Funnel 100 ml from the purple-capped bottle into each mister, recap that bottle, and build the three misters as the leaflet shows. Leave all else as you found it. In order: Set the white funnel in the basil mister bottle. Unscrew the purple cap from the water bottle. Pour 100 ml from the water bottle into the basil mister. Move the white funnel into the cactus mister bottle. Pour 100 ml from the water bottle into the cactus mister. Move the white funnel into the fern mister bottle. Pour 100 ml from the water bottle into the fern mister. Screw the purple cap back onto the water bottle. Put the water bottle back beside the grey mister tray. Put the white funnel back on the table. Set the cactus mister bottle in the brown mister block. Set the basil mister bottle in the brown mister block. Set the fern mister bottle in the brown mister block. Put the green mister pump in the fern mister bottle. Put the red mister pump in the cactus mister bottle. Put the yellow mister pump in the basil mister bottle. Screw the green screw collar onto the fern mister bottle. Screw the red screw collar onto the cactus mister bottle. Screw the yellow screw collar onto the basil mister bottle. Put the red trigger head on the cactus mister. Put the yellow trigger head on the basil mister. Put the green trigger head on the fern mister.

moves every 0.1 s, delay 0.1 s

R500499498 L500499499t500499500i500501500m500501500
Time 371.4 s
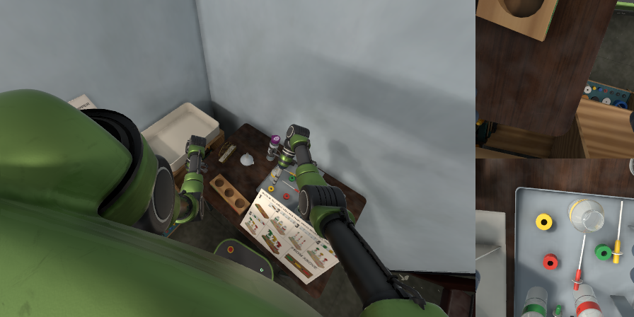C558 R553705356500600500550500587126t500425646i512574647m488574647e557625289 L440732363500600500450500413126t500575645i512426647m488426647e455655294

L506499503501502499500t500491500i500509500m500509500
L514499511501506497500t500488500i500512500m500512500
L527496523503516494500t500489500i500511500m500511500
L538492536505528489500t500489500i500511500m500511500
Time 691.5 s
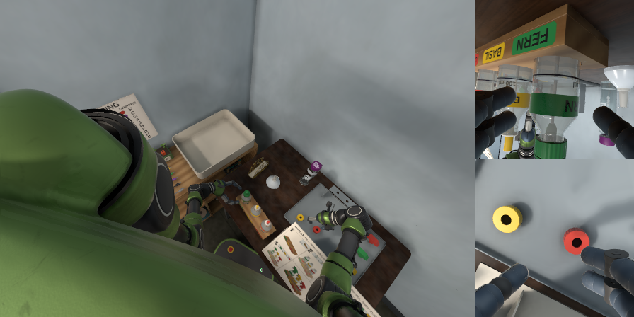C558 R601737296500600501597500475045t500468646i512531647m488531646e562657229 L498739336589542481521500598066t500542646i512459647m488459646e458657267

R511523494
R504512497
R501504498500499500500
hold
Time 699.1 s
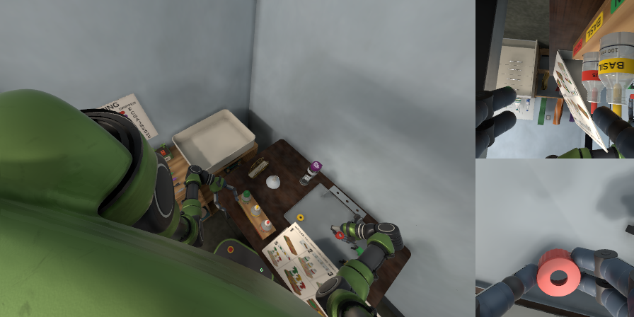C558 R623734284500600500587500451026t500480644i512522646m488523646e569655229 L488724319556542428579500561066t500542646i512459647m488459646e456658274

B477486500
B465479499
B456474499
B450470499
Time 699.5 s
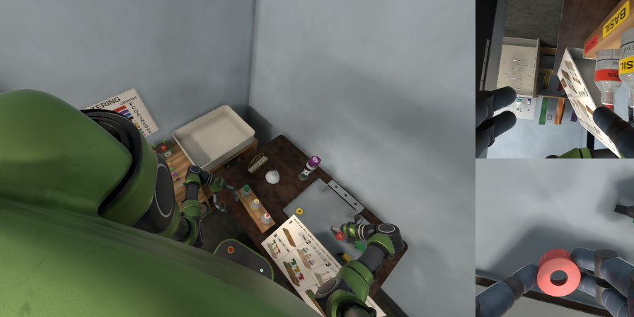C558 R623734282500600500587500451026t500480644i512522646m488523646e569655226 L488724317556542428579500561066t500542646i512459647m488459646e456658271

B449470499
B454472499
B462477499
B473484500
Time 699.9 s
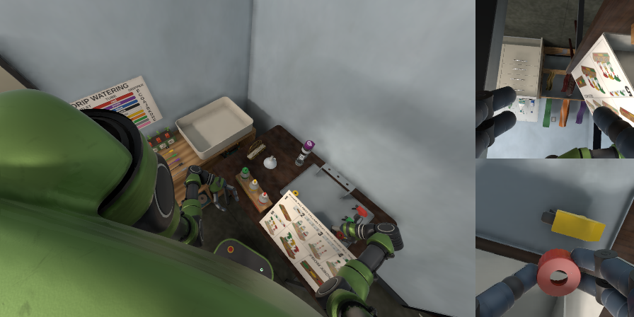C558 R623734286500600501587500451026t500480644i512522646m488523646e569656234 L488723321556543429579500561066t500542646i512459647m488459646e456658279

R499500504499500500500 B486492500
hold
hold
hold
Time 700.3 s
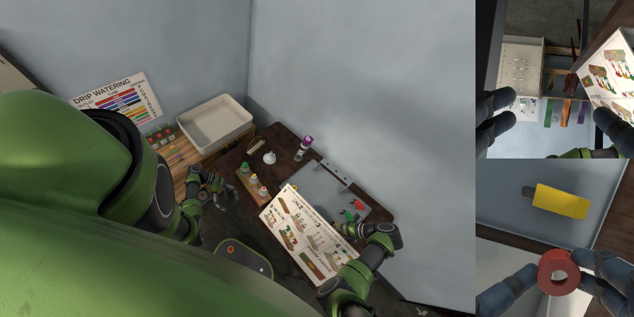C558 R623734285500600500587500451026t500480644i512522646m488523646e569655230 L488724320556542429579500561066t500542646i512459647m488459646e456658276

hold
hold
hold
hold
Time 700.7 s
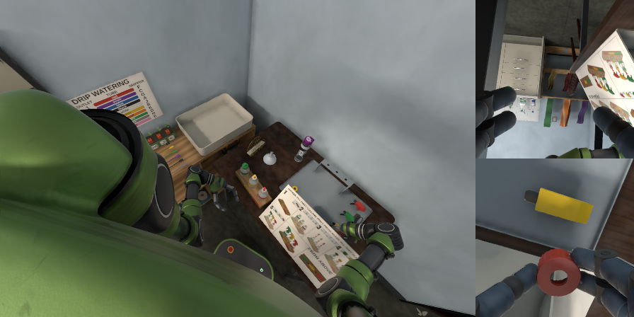C558 R623734284500600500587500451026t500480644i512522646m488523646e569655229 L488724319556542428579500561066t500542646i512459647m488459646e456658274

R500500501 L500500501
hold
hold
hold
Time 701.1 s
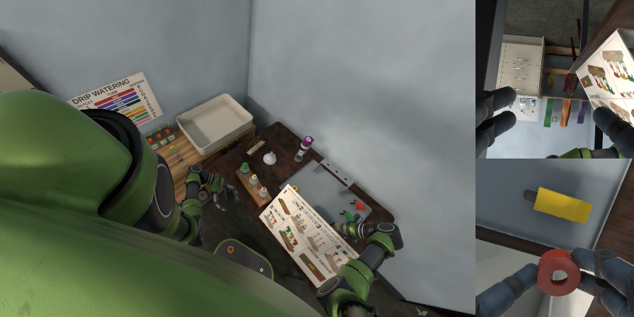C558 R623734284500600500587500452026t500480644i512522646m488523646e569655229 L488724319556542428579500561066t500542646i512459647m488459646e456658274

R499499498
hold
hold
hold
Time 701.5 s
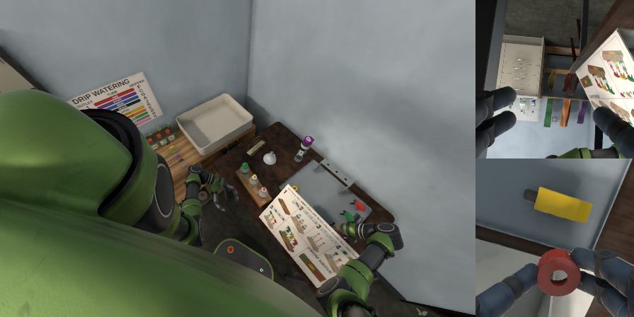C558 R623734284500600500587500452026t500480644i512522646m488523646e569655229 L488724319556542429579500561066t500542646i512459647m488459646e456658275

hold
Rt500523491i500477490
R500496500 L501502498502502501500
R499490501500499500500 L504508495505505503500
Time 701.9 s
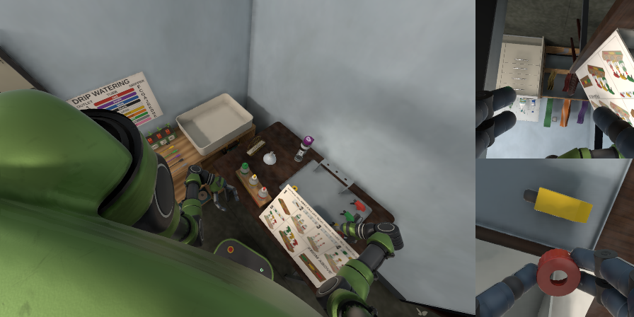C558 R623734284500600500587500451026t500479645i512521646m488522646e569655229 L488724319555543428579500561066t500542646i512459647m488459646e456658274

R495481508499496500500 L508516491510512506500
R487472519497493500500 L514524487519521509500
R477466535494489499500 L516528485526529510500
R466465552493486498500 L516530485531535510500
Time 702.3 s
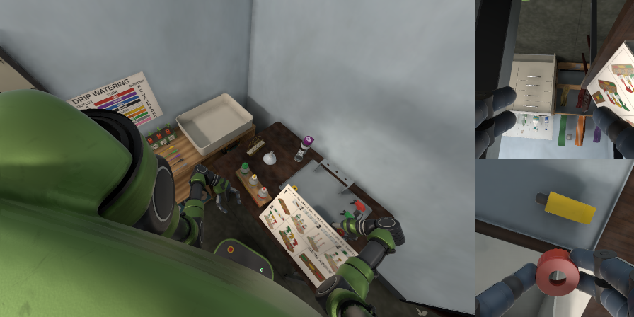C558 R620727289501600497590498457026t500479645i512521646m488522646e569655231 L491731316538558428589498545066t500542646i512459647m488459646e456658273

R458467565493484498500 L512528487532538509500
R453469572494483498500 L509525490532541507500
R450470574495483498500 L506523492531542505500
R448471573496483498500 L503520496530543504500
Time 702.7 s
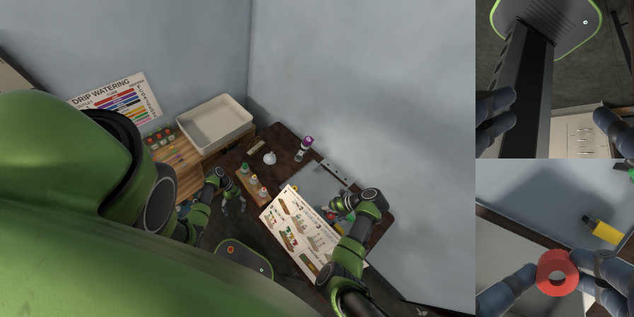C558 R607717310505599490596493474026t500479645i512521646m488522646e570653242 L494740313502583444600499502066t500542646i512459647m488459646e455658268

R444471570498483499500 L502518499529544503500
R440472567500483499500 L501516502528545503500
R434473561501483500500 L501513504526545503500
R428475553503482501500 L502511506525546503500
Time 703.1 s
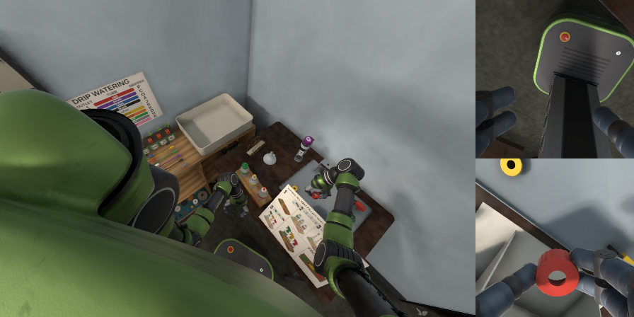C558 R591710329508599489599491490026t500479645i512521646m488522646e569649253 L494745314481594472592507461066t500542646i512459647m488459646e453657265

R421478541504481502500 L503509508523547503500
R415483527505481503500 L504507510522547503500
R411491511506481503500 L505505510521548503500
R410501495506482504500 L507503510521548504500
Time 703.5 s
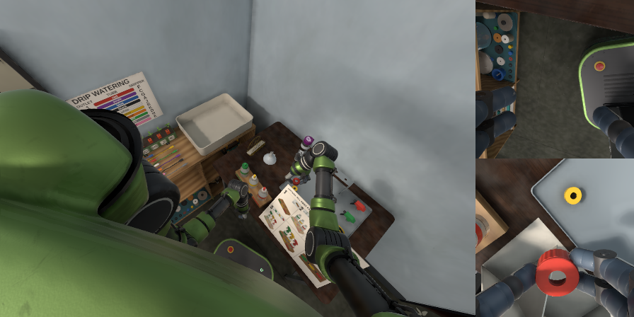C558 R567703342509599494599492510026t500479645i512521646m488522646e563646262 L495749317473596509562525425066t500542646i512459647m488459646e449657263

R416512481506484505500 L509501511520548505500
R428523473505486505500 L510499511520549506500
R445528472504489504500 L512499510519549507500
R465527478503493503500 L513498510519549508500
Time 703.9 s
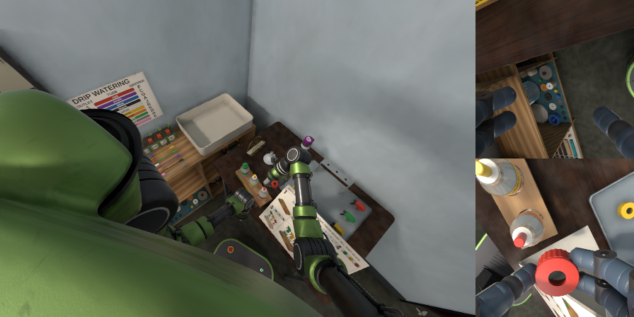C558 R539709337504600502596495528026t500479645i512521646m488522646e553650254 L498749323484587546509548413066t500542646i512459647m488459646e444656263

R481521486502496502500i500479492 L514496509519548509500
R492513492 L514495508519548510500
L515494507519547512500
L515494507520547513500
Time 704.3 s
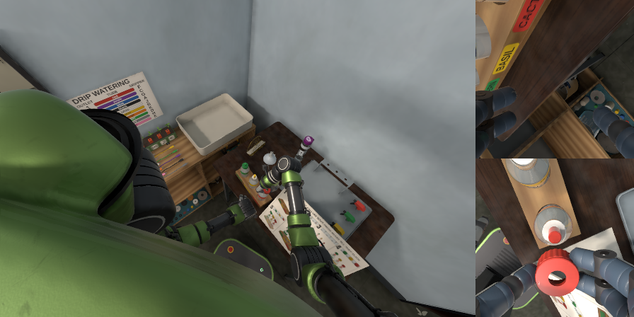C558 R534714334503600503595496531026t500479645i512521646m488522646e552652251 L503748326505575566461563433066t500542646i512459647m488459646e440656263

L515493506520547514500
L514493504521546515500
L514492504522545516500
L514491503524544517500
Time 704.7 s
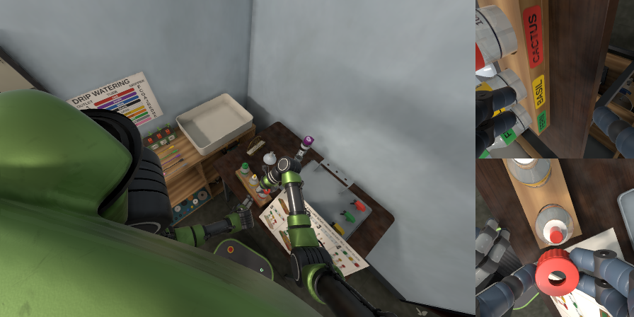C558 R534714333503600504595496532026t500479645i512521646m488522646e552652251 L508746328527564572430564470066t500542646i512459647m488459646e437655264

L514490503525543518500
L513489503527542518500
L513488504528541518500
R500499499 L513488505530540518500
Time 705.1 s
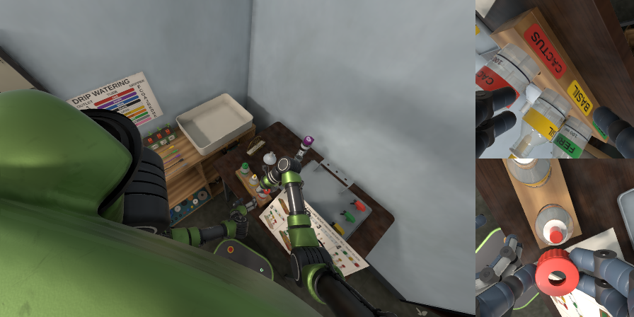C558 R535714333503600504595496531026t500479645i512521646m488522646e552652251 L513742330553550569417547530066t500542646i512459647m488459646e433654265

L514488505530539518500
L516489505530538518500
L519493502527535516500
L520498499521528514500
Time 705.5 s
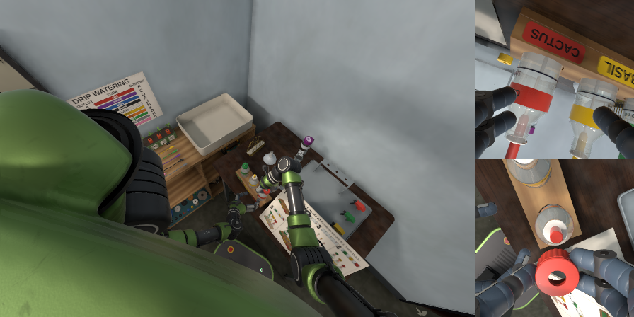C558 R535714334503600504595496531026t500479645i512521646m488522646e552652251 L518738332569543559429519568066t500542646i512459647m488459646e432654263

L517501497514519510500
L511502497508511506500
hold
hold
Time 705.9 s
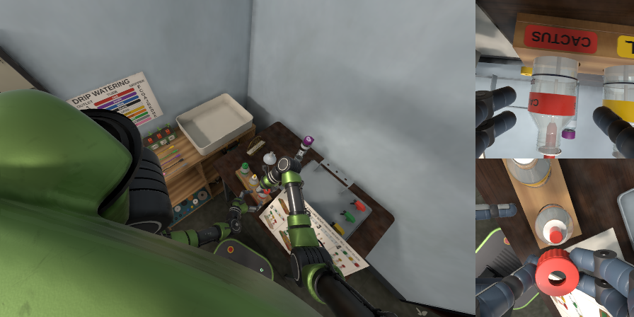C558 R534714334503600504595496531026t500479645i512521646m488522646e552652251 L523739331576542550445500583066t500542646i512459647m488459646e435654262

hold
hold
hold
hold
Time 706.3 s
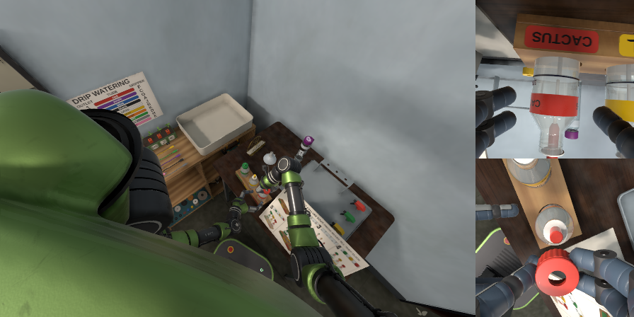C558 R535714334503600504595496531026t500479645i512521646m488522646e552652251 L523739331576542550445500584066t500542646i512459647m488459646e435655262

hold
hold
hold
hold
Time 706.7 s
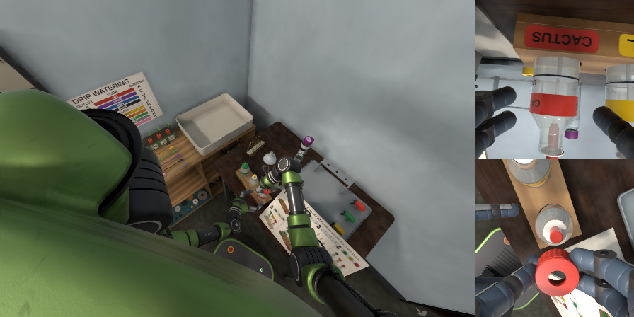C558 R535714334503600504595496531026t500479645i512521646m488522646e552652251 L523739331576542550445500584066t500542646i512459647m488459646e435655262

hold
hold
R499501503 L503501501
R498502507 L507502503
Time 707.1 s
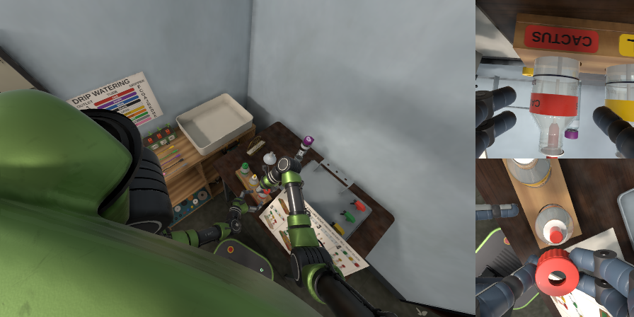C558 R534714334503600504595496531026t500479645i512521646m488522646e552652251 L523739332576542550445500584066t500542646i512459647m488459646e435655262

R497504514 L512505507
R496507517 L516508510
R497513514 L519510512
R498517508 L520510512
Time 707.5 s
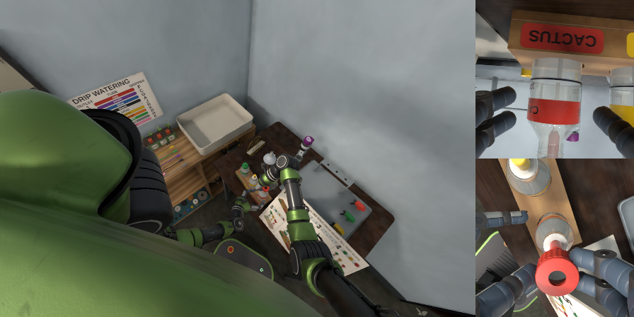C558 R534716338503600503595496531026t500479645i512521646m488522646e552650255 L527741334576542550445500584066t500542646i512459647m488459646e439656264

R499518502 L517509510
R500515500 L513507508
R500511498 L508504504
R500507497
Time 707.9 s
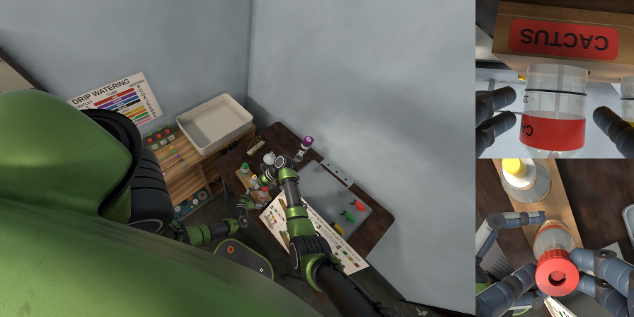C558 R533721339503600503595496532026t500479645i512521646m488522646e551649258 L532744337576542550445500584066t500542646i512459647m488459646e446657267

hold
hold
hold
hold
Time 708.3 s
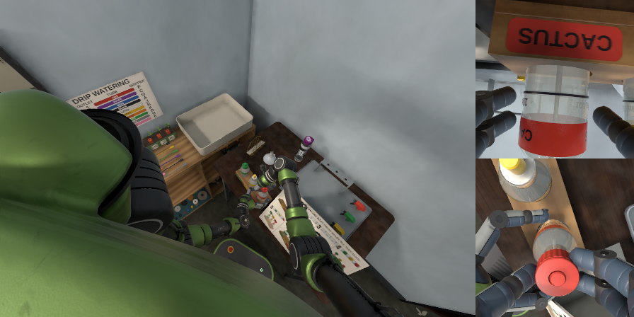C558 R533723339503600504595496531026t500479645i512521646m488522646e551649258 L532744338576542550445500584066t500542646i512459647m488459646e448657268

hold
hold
hold
hold
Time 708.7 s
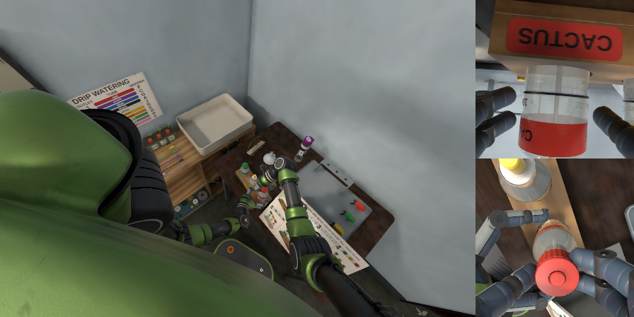C558 R533723339503600504595496531026t500479645i512521646m488522646e551649258 L532744338576542550445500584066t500542646i512459647m488459646e448657268

hold
hold
hold
R501501499
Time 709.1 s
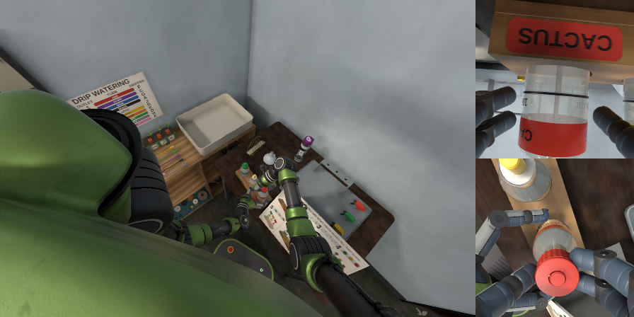C558 R533723339503600504595496531026t500479645i512521646m488522646e551649258 L532744338576542550445500584066t500542646i512459647m488459646e448657268

R501503499
R501505499
R500506499
hold
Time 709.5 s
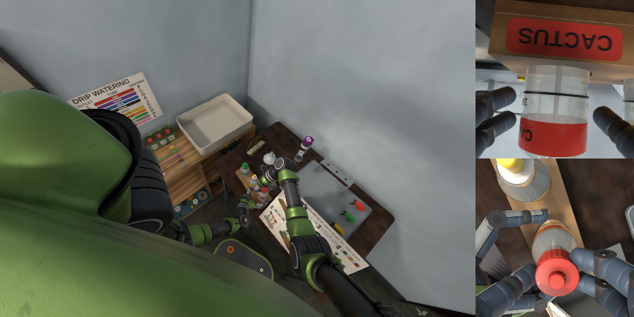C558 R533724339503600504595496531026t500479645i512521646m488522646e551649258 L532744338576542550445500584066t500542646i512459647m488459646e448657268

hold
hold
hold
hold
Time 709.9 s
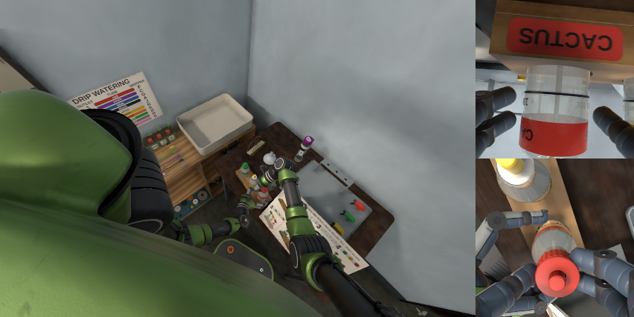C558 R533724339502600504595497531026t500479645i512521646m488522646e551648259 L532744338576542550445500584066t500542646i512459647m488459646e448657268

hold
hold
R500499498
R500496498
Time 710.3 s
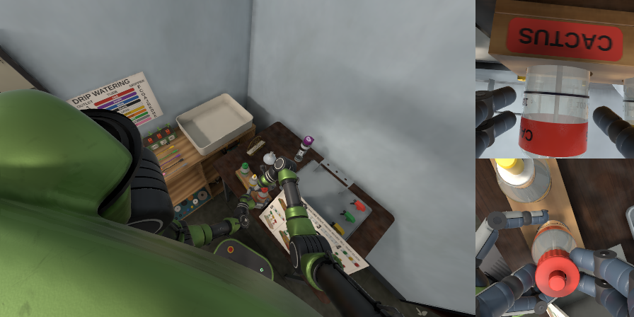C558 R533724339502600504595497531026t500479645i512521646m488522646e551648259 L532744338576542550445500584066t500542646i512459647m488459646e448657268

R500496499
hold
R499499500
R499502500
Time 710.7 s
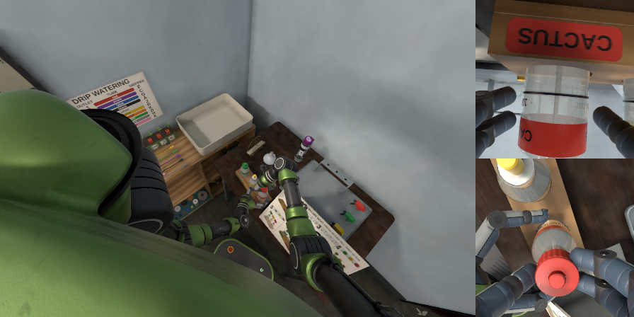C558 R533723339503600503595496531026t500479645i512521646m488522646e551649258 L532744338576542550445500584066t500542646i512459647m488459646e448657268

R500504499
R500505499
hold
hold
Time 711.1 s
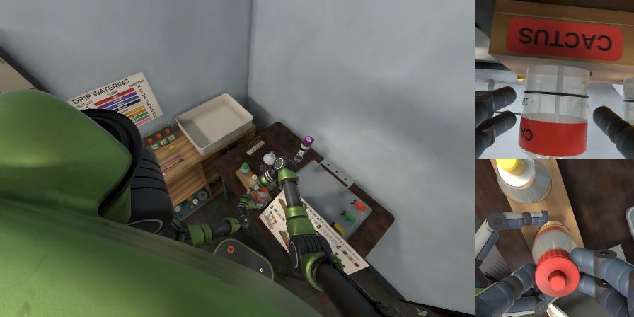C558 R533724339503600504595496531026t500479645i512521646m488522646e551648259 L532744338576542550445500584066t500542646i512459647m488459646e448657268

hold
hold
hold
hold
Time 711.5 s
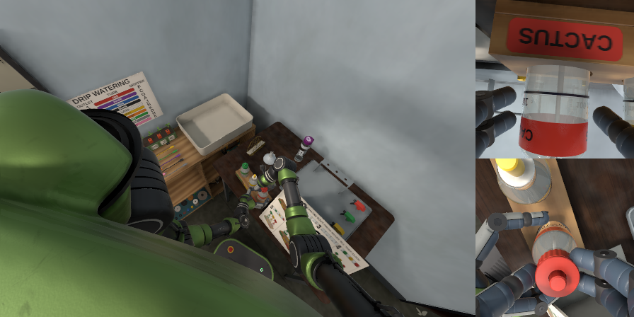C558 R533724340502600504595497531026t500479645i512521646m488522646e551648259 L532744338576542550445500584066t500542646i512459647m488459646e448657268

hold
R500499498
R501496498
R501496498
